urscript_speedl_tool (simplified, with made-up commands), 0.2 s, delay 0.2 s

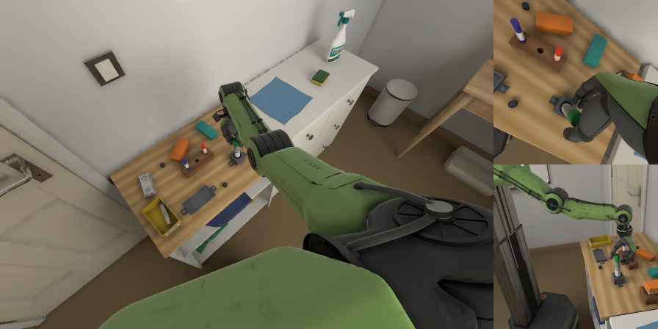R -42 686 496, 37 83 -41, -55 55 63, 46, tips 15 16 125, 23 78 125, 6 77 125, -10 41 64. Camera 814, 0 87 50, 100 0 0

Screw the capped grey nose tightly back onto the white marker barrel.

speedl(in_tool([-0.002, -0.004, 0.001, 0.01, 0.08, 0.14]), a=5)
rq_move(162)
set_thumb([0.003, -0.011, -0.005])
set_index([0.000, -0.017, 0.000])
set_middle([0.000, -0.019, 0.000])
set_ring([0.000, 0.000, 0.000])
